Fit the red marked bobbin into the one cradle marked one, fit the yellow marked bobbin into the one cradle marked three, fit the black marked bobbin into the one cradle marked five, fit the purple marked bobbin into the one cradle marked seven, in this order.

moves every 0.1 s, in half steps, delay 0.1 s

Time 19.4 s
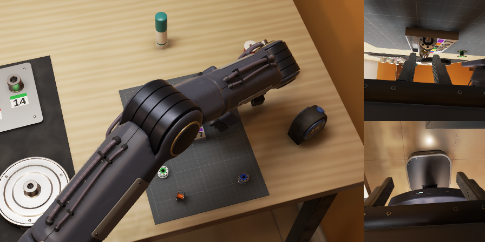C560 R531706285500600500535500406110e501632214 L498749396420557479526500403028e495681358

L514488502507500478500
L516488501507500475500
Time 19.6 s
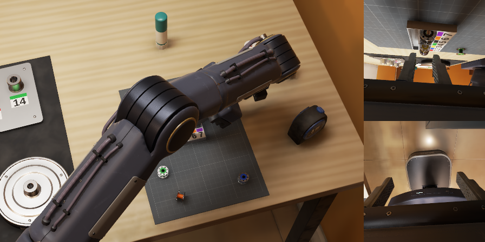C560 R531706285500600500535500406110e501632214 L500747396426564480526500403028e492676357

L518492502506500471500
L522496504508500467500
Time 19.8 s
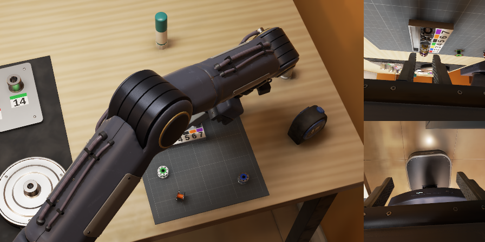C560 R531706285500600500535500406110e501632214 L502746397433572482526500403028e489672357

L523500505509500464500
L523500505511500463500
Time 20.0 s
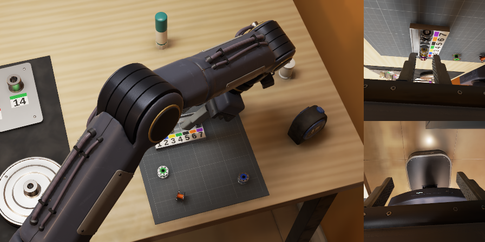C560 R531706285500600500535500406110e501632214 L504746397441579484526500403028e488669357

L522504504508500467500
L518512502507500473500
